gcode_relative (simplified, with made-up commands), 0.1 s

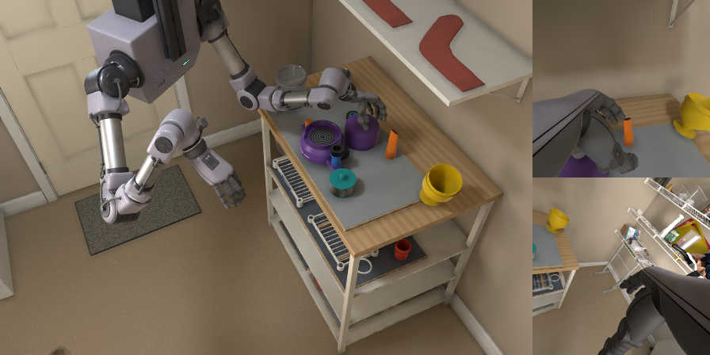R 449 -260 365, 0 0 -100, 100 0 0, 96, tips 15 -12 123, 26 105 124, 5 106 125, -16 106 122, -40 102 103. L 631 352 203, 48 -19 -86, -37 -93 0, 59, tips 14 -9 125, 24 -83 126, 5 -84 125, -14 -84 122, -36 -84 110. Base. Camera 1089 -955 1464, -38 54 -75, 84 54 -4

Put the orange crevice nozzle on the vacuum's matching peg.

T2 G91 G1 X9.6 Y10.1 Z-1.5 A-0.1 B-0.2 C3.9 S59.4
